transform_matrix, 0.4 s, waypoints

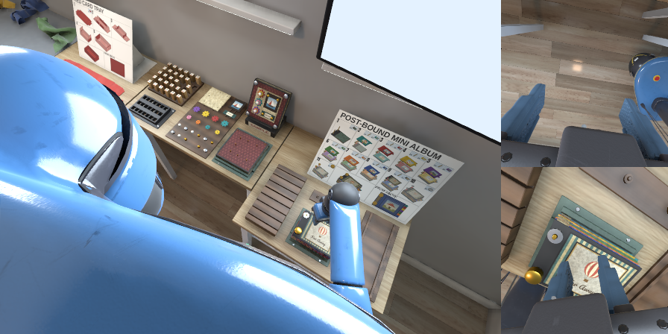R 418 -45 105, -1 1 -100, 67 -74 -1, 34. L 258 698 200, 0 0 -100, 0 -100 0, 94. Base. Camera 85 35 938, 40 25 -88, 54 -84 0
right matrix: 0.743 0.669 -0.012 0.418 0.669 -0.743 0.007 -0.045 -0.004 -0.013 -1.000 0.105; gripper: 0.034
left matrix: 1.000 0.000 0.000 0.258 0.000 -1.000 0.000 0.698 0.000 0.000 -1.000 0.200; gripper: 0.094
base: 0.000 0.000 0.000

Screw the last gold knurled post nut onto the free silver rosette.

right matrix: 0.375 0.927 -0.007 0.485 0.927 -0.375 0.000 -0.095 -0.003 -0.006 -1.000 0.085
